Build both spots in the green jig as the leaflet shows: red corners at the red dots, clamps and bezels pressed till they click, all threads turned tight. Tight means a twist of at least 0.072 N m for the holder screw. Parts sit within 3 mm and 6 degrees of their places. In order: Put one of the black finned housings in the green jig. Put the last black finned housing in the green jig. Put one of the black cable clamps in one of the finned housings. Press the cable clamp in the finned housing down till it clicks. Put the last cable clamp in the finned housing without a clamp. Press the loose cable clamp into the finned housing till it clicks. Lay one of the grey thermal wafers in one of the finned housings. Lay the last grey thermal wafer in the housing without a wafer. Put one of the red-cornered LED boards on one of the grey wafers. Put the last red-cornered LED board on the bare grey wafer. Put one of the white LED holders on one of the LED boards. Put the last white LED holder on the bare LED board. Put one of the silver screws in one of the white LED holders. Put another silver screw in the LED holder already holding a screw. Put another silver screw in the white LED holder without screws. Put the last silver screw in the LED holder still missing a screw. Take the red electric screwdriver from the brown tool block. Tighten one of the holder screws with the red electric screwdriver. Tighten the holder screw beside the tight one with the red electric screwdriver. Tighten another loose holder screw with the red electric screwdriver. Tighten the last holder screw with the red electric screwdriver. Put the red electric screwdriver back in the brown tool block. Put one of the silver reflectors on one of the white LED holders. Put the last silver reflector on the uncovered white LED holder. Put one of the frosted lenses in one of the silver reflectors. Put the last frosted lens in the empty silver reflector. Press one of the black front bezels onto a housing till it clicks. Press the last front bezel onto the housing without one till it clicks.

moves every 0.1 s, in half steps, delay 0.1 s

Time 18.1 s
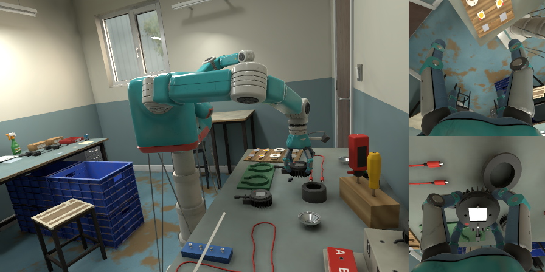C513 R577589468500600500405500469069t500460623i543500623m500543623r460500623e529507421 L562532611500600500480500402126t500573623i573500623m500427623r427500623e514483666

Ri458502483m503458483r539502483
Ri458502483m503458483r539502483
Ri458502483m503458483r539502483
R495492503i458502482m503458483r539502483 B500500500
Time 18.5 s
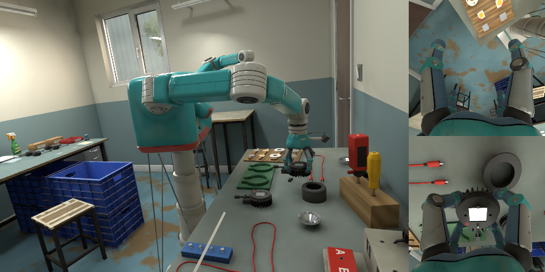C513 R577589468500600500405500469069t500460623i543500623m500543623r460500623e529507421 L562532611500600500480500402126t500573623i573500623m500427623r427500623e514483666

R486484509i458502482m504458483r539502483
R473480518500498500500i458502482m504458483r539502483
R445478530500496500500i458502482m504458483r539502483 L496496501
R425482542500494498500i458502482m504458483r539502483
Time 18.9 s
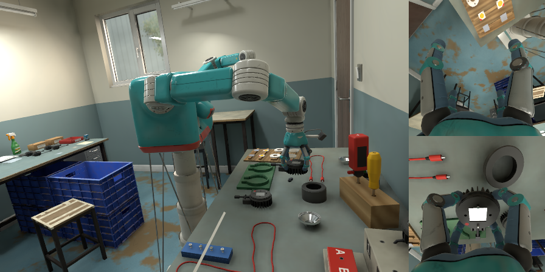C513 R573586471499600500405500467069t500460623i542500623m500543623r460500623e530505420 L563532611500600500480500402126t500573623i573500623m500427623r427500623e515483666

R417494552500494500500i458502482m504458483r539502483
R414502556500494500500i458502482m504458483r539502483
R408506560500494500500i458502482m504458483r539502483
R410510559500492500500i458502482m504458483r539502483 L494498501
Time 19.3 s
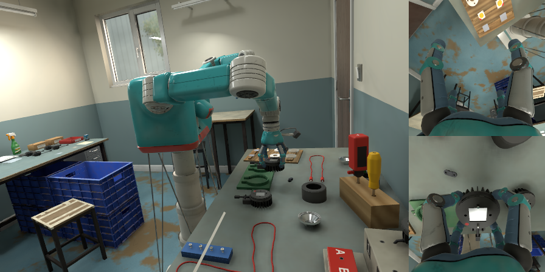C513 R552587484500600500407500463069t500460623i542500623m500543623r460500623e529503421 L562532611500600500480500402126t500573623i573500623m500427623r427500623e515483666

R421516551500494500500i458502483m504458483r539502484e516512529
R437520540500496500500i458502483m504458483r539502484e513516526
R460520525500496500500i458502482m504458483r539502483e510518520 Le500500500
R478516513i458502482m504458483r539502483e506512511
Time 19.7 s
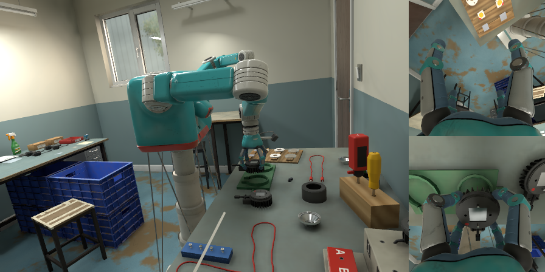C513 R538591493500600500409500459069t500460623i542500623m500543623r460500623e532506427 L562532611500600500480500402126t500573623i573500623m500427623r427500623e515482666

Ri458502482m504458483r539502483
R498496502i458502483m504458483r539502484
Ri458502483m504458483r539502484 L498496500
Ri458502482m504458483r539502483
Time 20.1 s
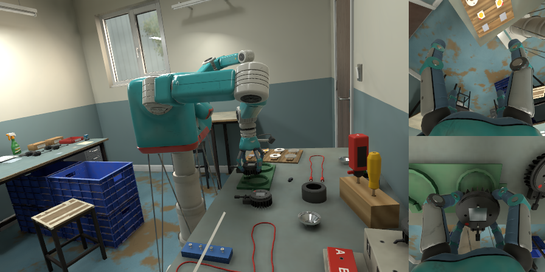C513 R537592493500600500409500459069t500460623i542500623m500543623r460500623e533507428 L562532611500600500480500402126t500573623i573500623m500427623r427500623e515483666

Ri458502482m504458483r539502483
Ri458502482m504458483r539502484
Ri457502482m504458483r539502484
Ri457502482m504458483r539502484
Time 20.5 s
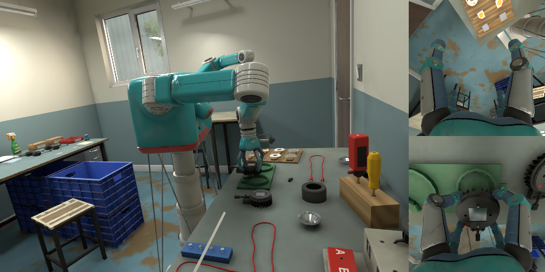C513 R537592493500600500409500459069t500460623i542500623m500543623r460500623e533507428 L562532611500600500480500402126t500573623i573500623m500427623r427500623e515483666

R504500499i457502482m504458483r539502484
R515512495500502500500i457502482m504458483r539502484
R521522494i457502482m504458483r539502484
R516528497500502502500t500528490i457502482m504458483r539502484
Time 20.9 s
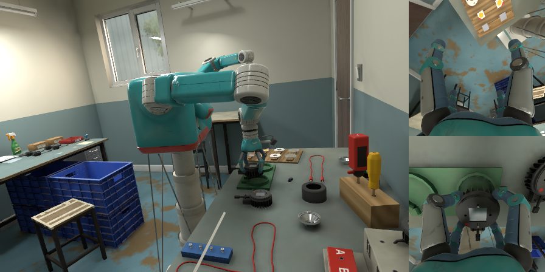C513 R539595492500600500408500460069t500460623i542500623m500543623r460500623e533508428 L562532611500600500480500402126t500573623i573500623m500427623r427500623e515483666

R510530498i457502482m504458483r539502484
R502528500i457502482m504458483r539502484
R500522500i457502482m504458483r539502484
Ri457502482m504458483r539502484
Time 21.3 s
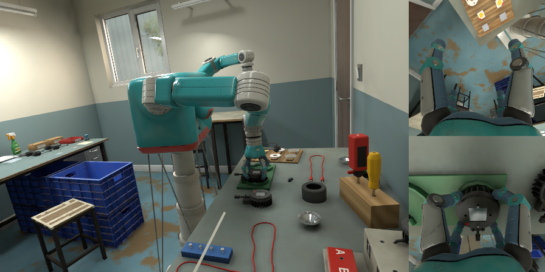C513 R541601492499600500408499460069t500460623i542500623m500543623r460500623e533513428 L562532611500600500480500402126t500573623i573500623m500427623r427500623e515483666

R498500500t500518496i472501493m503472493r525502493
Rt500503500i495500500m501495500r505500500
Rt500499500i501500500m500501500r499500500
Rt500498500i502500500m500502500r498500500
R498498500t500497500i503500500m500503500r497500500
Rt500494500i505500500m500505500r494500500
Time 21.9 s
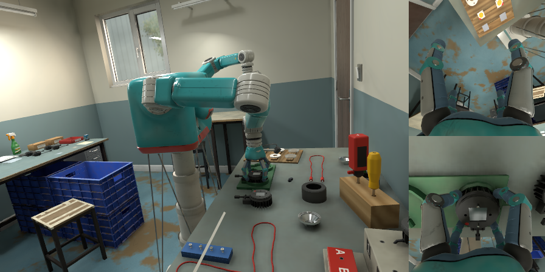C513 R541602492499600500408499460075t500457623i545500623m500545623r457500623e533514428 L562532611500600500480500402126t500573623i573500623m500427623r427500623e515483666

Rt500491500i508500500m500508500r491500500
Rt500493500i505500500m500505500r493500500
hold
Rt500499500
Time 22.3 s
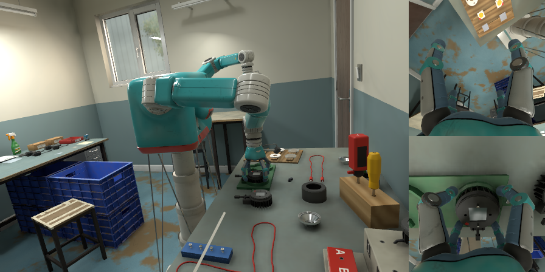C513 R541602492499600500408499460089t500449623i551500623m500551623r449500623e533514429 L562532611500600500480500402126t500573623i573500623m500427623r427500623e515483666

hold
hold
hold
R498480500
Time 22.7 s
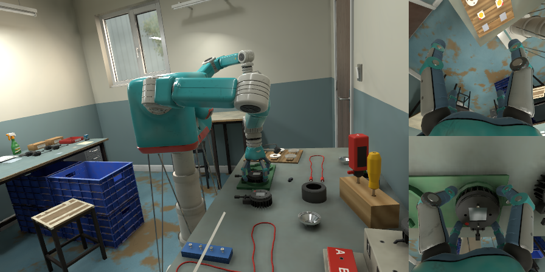C513 R541602492499600500408499460089t500449623i551500623m500551623r449500623e533514429 L562532611500600500480500402126t500573623i573500623m500427623r427500623e515483666

R498462498
R498452488
R496450472498498500500
R490456443500496500500
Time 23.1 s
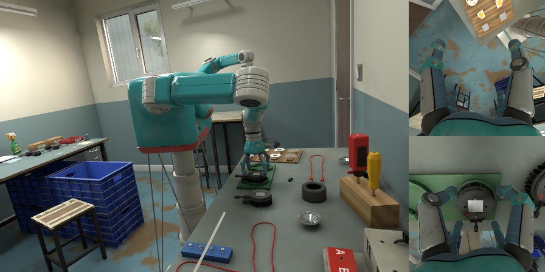C513 R541595490499600500408499460089t500449623i551500623m500551623r449500623e532510426 L562532611500600500480500402126t500573623i573500623m500427623r427500623e515483666

R486466413500494500500e454454426
R482480391500492500500e440464414
R483492387500492500500e429476413
R482506393500492500500e429486425
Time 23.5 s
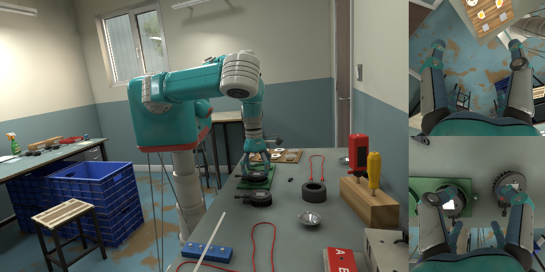C513 R538589468500600500411500455089t500449623i551500623m500551623r449500623e519501407 L562532611500600500480500402126t500573623i573500623m500427623r427500623e515483666

R485512409500492500500
R489516437
R492518463
R497512484
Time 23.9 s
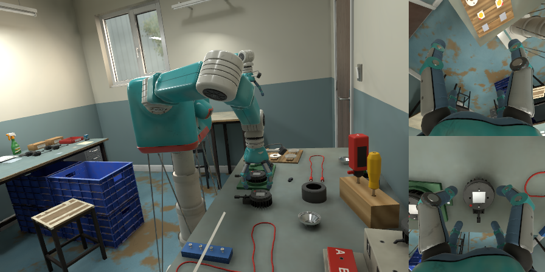C513 R536592454500600500412500452089t500449623i551500623m500551623r449500623e510500399 L562532611500600500480500402126t500573623i573500623m500427623r427500623e515483666

hold
hold
hold
hold
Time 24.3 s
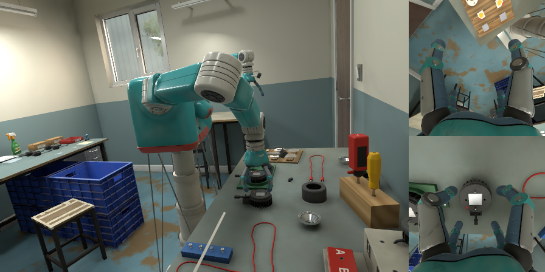C513 R536594453500600500412500452089t500449623i551500623m500551623r449500623e509501398 L562532611500600500480500402126t500573623i573500623m500427623r427500623e515483666

R502510502
R507526505
R505540505
R503544504
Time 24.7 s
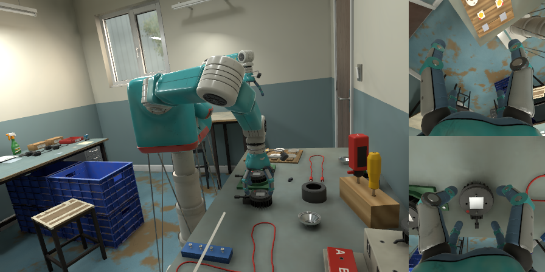C513 R537598453500600500412500452089t500449623i551500623m500551623r449500623e510503399 L562532611500600500480500402126t500573623i573500623m500427623r427500623e514483666

R500538500
R498528500
R498514500
hold
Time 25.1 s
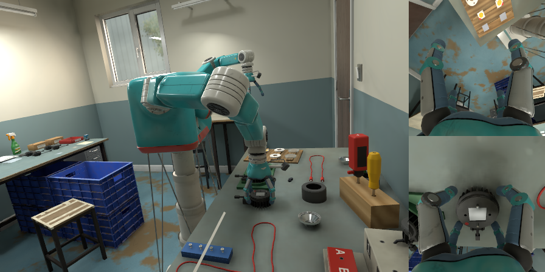C513 R537606454500600500412500452089t500449623i551500623m500551623r449500623e512509400 L562532611500600500480500402126t500573623i573500623m500427623r427500623e514483666

hold
R498498500t500504500i496500500m500496500r504500500
Rt500505500i495500500m500495500r505500500
hold
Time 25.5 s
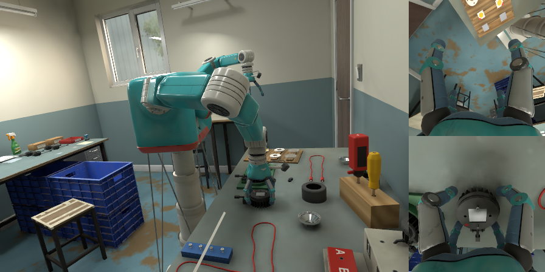C513 R537606454500600500412500452086t500450623i550500623m500550623r450500623e512509400 L562532611500600500480500402126t500573623i573500623m500427623r427500623e514483666

Ri495500500m500495500r505500500
Rt500502500i495500500m500495500r505500500
Rt500502500i495500500m500495500r505500500
Rt500504500i495500500m500495500r505500500
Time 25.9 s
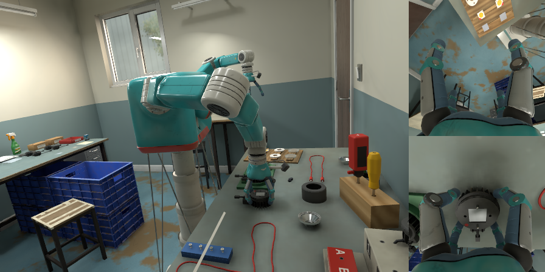C513 R537606454500600500412500452077t500454623i544500623m500545623r456500623e512509400 L562532611500600500480500402126t500573623i573500623m500427623r427500623e514483666

Rt500505500i500500499m500501500r501500500
Rt500505500i501500500m500501500
Rt500500501i499500500m500499500
Rt500510498i482500497m500481497r517500497
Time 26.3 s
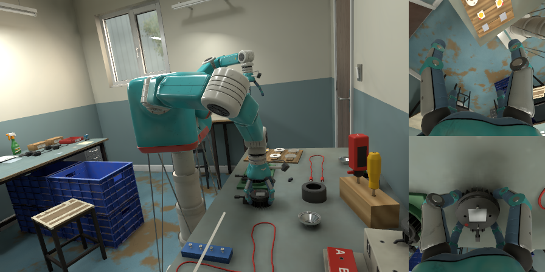C513 R537606454500600500412500452074t500458623i545500623m500545623r456500623e512509400 L562532611500600500480500402126t500573623i573500623m500427623r427500623e514483666

Rt500522494i467500490m500465490r533500490
Rt500530489i457500483m500456482r543500482
hold
hold
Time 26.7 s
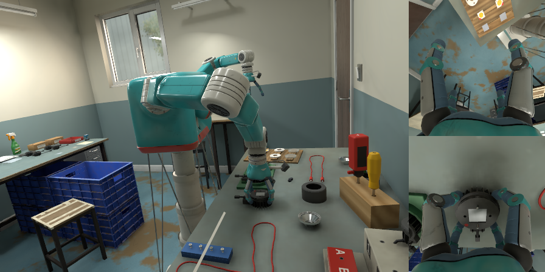C513 R537606454500600500412500452069t500460623i542500623m500543623r459500623e512510400 L562532611500600500480500402126t500573623i573500623m500427623r427500623e514483666

R500478502t500528490
R502456508e502468502
R504434530
R509422555498502498500
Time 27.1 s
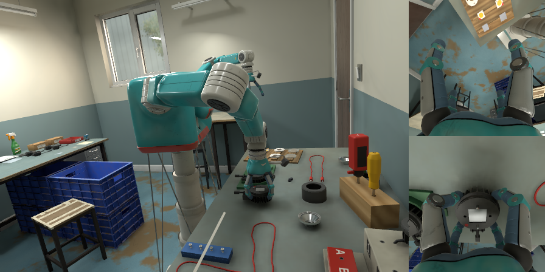C513 R538598456500600500412500452069t500460623i542500623m500543623r459500623e513504401 L562532611500600500480500402126t500573623i573500623m500427623r427500623e514483666

R515430585500504500500
R518446607500504500500
R520462618500504500500e571492589
R521472622500504500500
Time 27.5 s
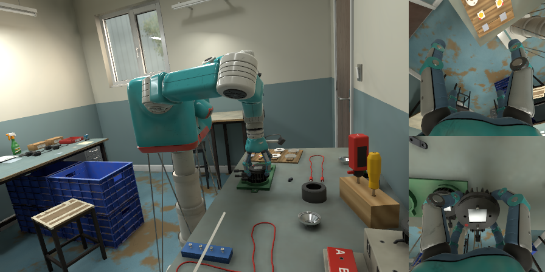C513 R541587477500600500411500454069t500460623i542500623m500543623r459500623e525500414 L562532611500600500480500402126t500573623i573500623m500427623r427500623e514482666

R521484624500504500500
R519494625500504500500
R521500624502504498500
R521508622502504498500
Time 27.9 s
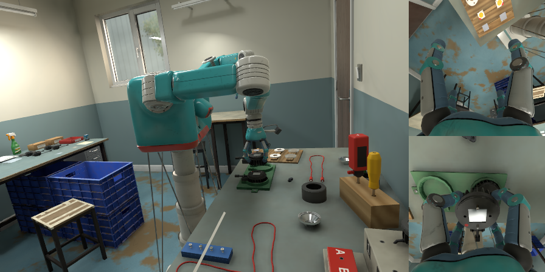C513 R545585501500600500410499457069t500460623i542500623m500543623r459500623e534503432 L562532611500600500480500402126t500573623i573500623m500427623r427500623e514482666

R517518611502504500500
R514522597500504500500
R509524565
R505522536i459501483m499458482r541501482
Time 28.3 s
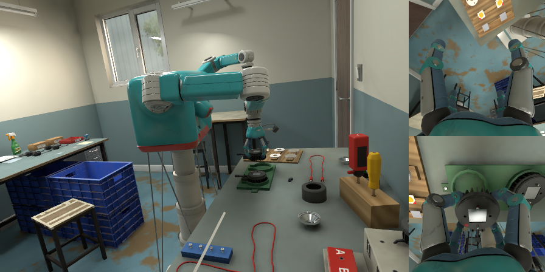C513 R549590524499600499409499459069t500460623i542500623m500543623r459500623e539510455 L562532611500600500480500402126t500573623i573500623m500427623r427500623e514482666

R503514514502500498500i459501483m499458482r541501482
Ri459501483m499458482r541501482
Ri459501483m499458482r541502482
Ri459501483m499458482r541502482
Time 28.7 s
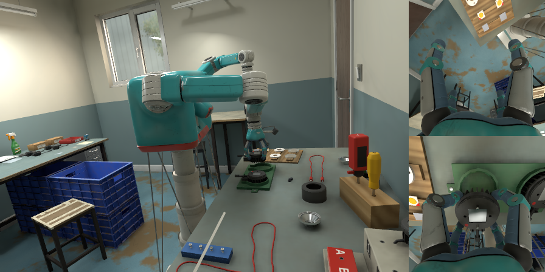C513 R549593527500600500409500460069t500460623i542500623m500542623r459500623e539513460 L562532611500600500480500402126t500573623i573500623m500427623r427500623e514482666

Ri459501483m499458482r541502482
Ri459502483m499458482r541502482
Ri459502483m499458482r541502482
Ri459502483m499458482r541502482
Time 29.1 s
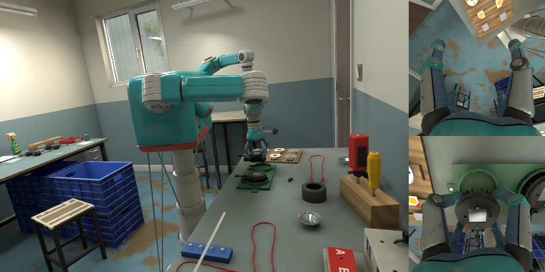C513 R549593527500600500409500460069t500460623i542500623m500542623r459500623e539513460 L562532611500600500480500402126t500573623i573500623m500427623r427500623e514482666

R500498498i459502483m499458482r541502482
R509508494500502502500i459502483m499458482r541502482
R520520488i459502483m499458482r541502482
R518528488498500502500i459502483m499458482r541502482
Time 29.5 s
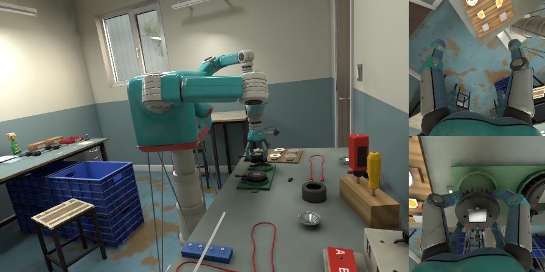C513 R552595526499600500408499460069t500460623i542500623m500542623r459500623e539514459 L562532611500600500480500402126t500573623i573500623m500427623r427500623e514482666

R513530493i459502483m499458482r541502482
R504530499i459502483m499458482r541502482
R500526500i459502483m499458482r541502482
R498514500i459502483m498458482r541502482
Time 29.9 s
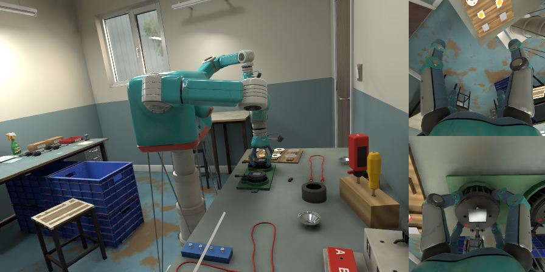C513 R554602525499600499408499460069t500460623i542500623m500542623r459500623e538518460 L562532611500600500480500402126t500573623i573500623m500427623r427500623e514482666

Rt500522494i468502490m499467489r533502489
Rt500508498i488501498m500488498r512501498
Rt500499500i501500500m500501500r499500500
Rt500498500i502500500m500502500r498500500
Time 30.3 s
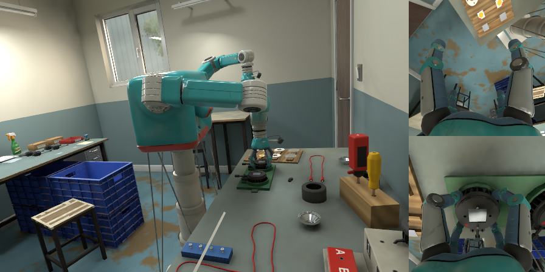C513 R554603525499600500408499460072t500458623i543500623m500544623r458500623e538519460 L562532611500600500480500402126t500573623i573500623m500427623r427500623e514482666

Rt500497500i503500500m500503500r497500500
Rt500496500i503500500m500503500r496500500
Rt500491500i508500500m500508500r491500500
Rt500493500i506500500m500505500r490500500
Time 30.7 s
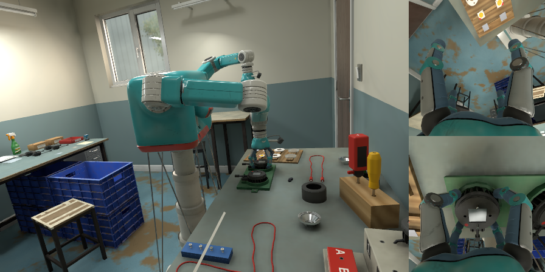C513 R554603525499600500408499460078t500455623i546500623m500546623r455500623e538519460 L562532611500600500480500402126t500573623i573500623m500427623r427500623e514482666

hold
Rr498500500
Rr501500500
hold
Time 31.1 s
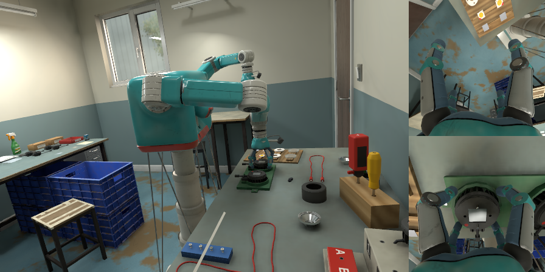C513 R554603525499600499408499460089t500449623i551500623m500551623r447500623e538519460 L562532611500600500480500402126t500573623i573500623m500427623r427500623e514482666

hold
hold
R498476500
R498454500
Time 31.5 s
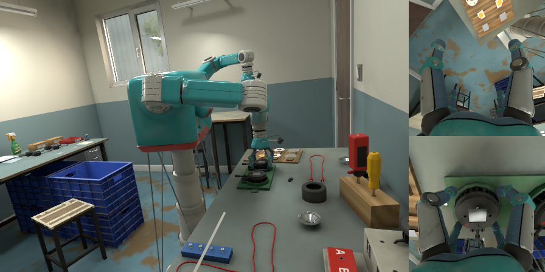C513 R553601525499600499408499460089t500449623i551500623m500551623r448500623e538518460 L562532611500600500480500402126t500573623i573500623m500427623r427500623e514482666

R500448500
R498454500
R498470500
hold
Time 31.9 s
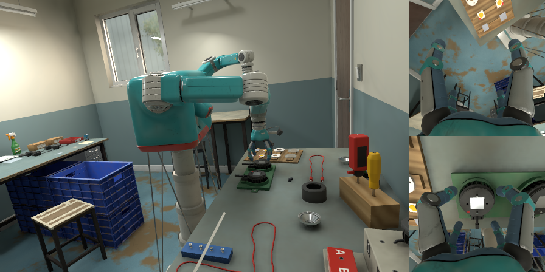C513 R553593525499600500408499460089t500449623i551500623m500551623r448500623e539514459 L562532611500600500480500402126t500573623i573500623m500427623r427500623e514482666

hold
hold
hold
hold
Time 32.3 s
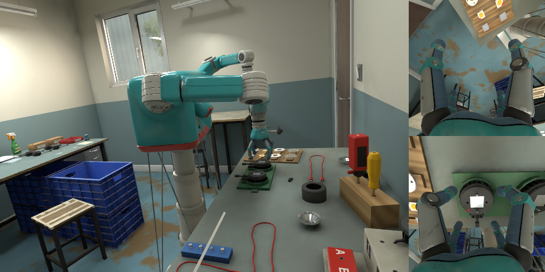C513 R553592525499600499408499460089t500449623i551500623m500551623r448500623e539513459 L562532611500600500480500402126t500573623i573500623m500427623r427500623e514482666

R500500500
hold
hold
hold
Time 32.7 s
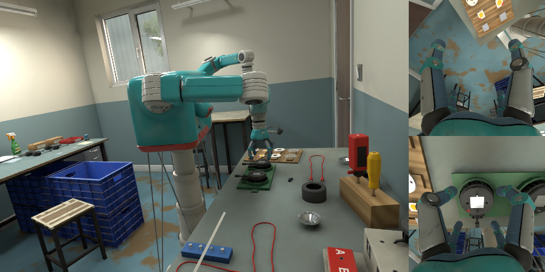C513 R554593525499600499408499460089t500449623i551500623m500551623r448500623e539513459 L562532611500600500480500402126t500573623i573500623m500427623r427500623e514482666

Rt500499501i503500501m500502500r498500500
Rt500493502i514500500m500507501r490500500
Rt500486502i525500497m500514501r471500496
Rt500485501i534500490m500518500r461500488
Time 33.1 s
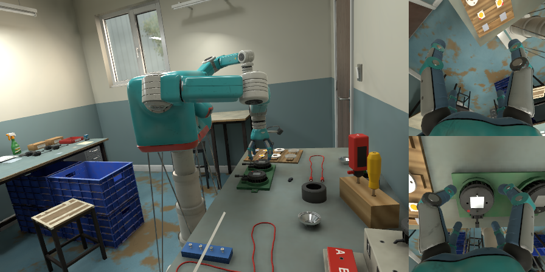C513 R554593525499600499408499460102t500442625i563500623m500557624r438500623e539513459 L562532611500600500480500402126t500573623i573500623m500427623r427500623e514482666

Rt500487499i530500488m500516499r471500490
Rt500491498r484500491
Ri510500494r491500493
Ri506500495r494500495
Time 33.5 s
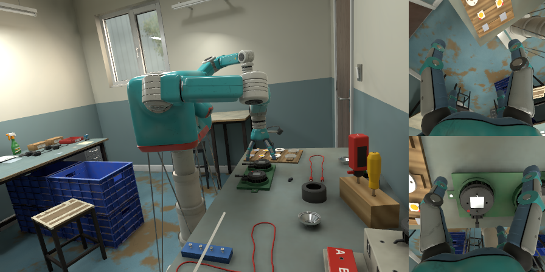C513 R554593525499600499408499460126t500429624i591500613m500573623r409500613e539513459 L562532611500600500480500402126t500573623i573500623m500427623r427500623e514482666

Rt500499500
R500498498t500510500i502500498m500491500
R501496494t500513500m500488500
R504496489500498500500t500512500m500488500
